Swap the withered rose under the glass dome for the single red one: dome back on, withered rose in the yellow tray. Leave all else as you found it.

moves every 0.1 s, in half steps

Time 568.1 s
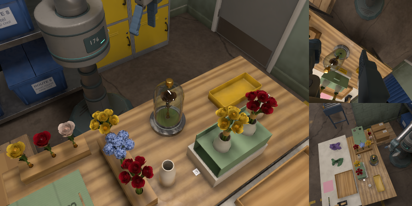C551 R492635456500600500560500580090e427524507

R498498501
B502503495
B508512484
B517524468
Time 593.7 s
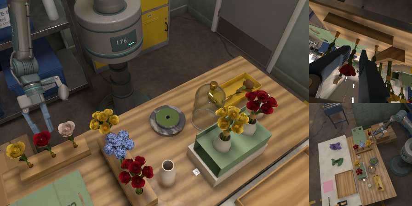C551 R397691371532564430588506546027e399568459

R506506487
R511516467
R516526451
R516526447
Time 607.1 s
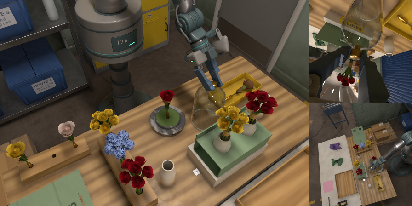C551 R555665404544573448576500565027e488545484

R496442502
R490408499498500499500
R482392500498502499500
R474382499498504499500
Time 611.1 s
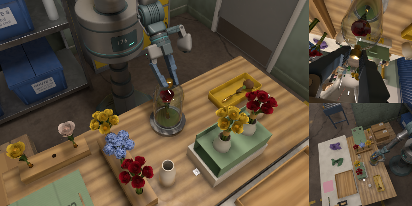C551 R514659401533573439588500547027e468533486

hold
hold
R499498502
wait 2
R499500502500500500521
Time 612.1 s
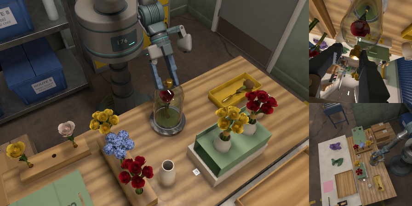C551 R514659401532573440588500547048e468534486

R497474521500498500500
R490454538500498500506
R482438554
R473434565502498501522
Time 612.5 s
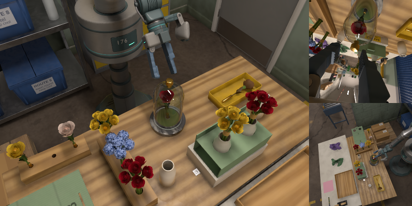C551 R512650409533573440588500548061e464528495

R466436573503498502500
R463440573503498502514
R465444570503500502500
R471454559503500502507
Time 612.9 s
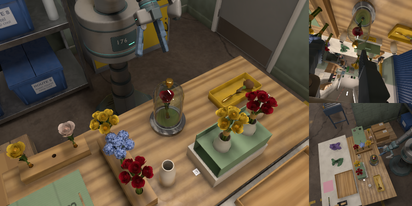C551 R504638424533574442587500549088e454519513

R479466545
R487478527
hold
hold
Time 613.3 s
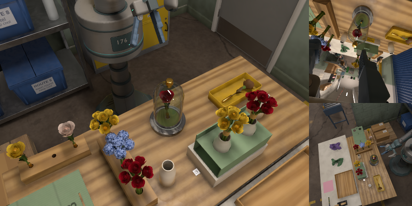C551 R502634428532575442587500549090e450516521

hold
hold
hold
hold
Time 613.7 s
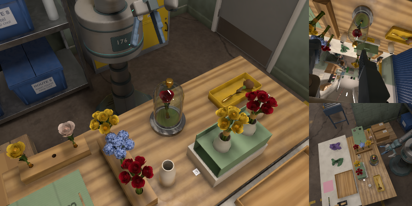C551 R502634428532575442587500549090e450516521

hold
hold
hold
hold
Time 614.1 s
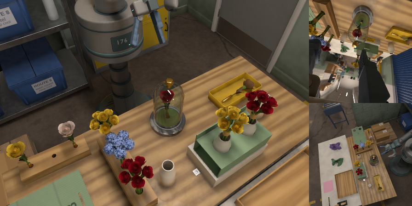C551 R502634428532575442587500549090e450516521

hold
hold
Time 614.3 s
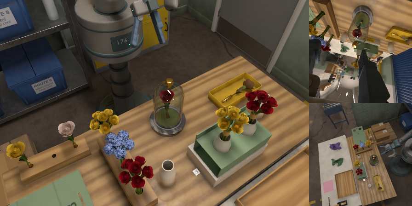C551 R502634428532575442587500549090e450516521

hold
hold
hold
hold
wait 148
done
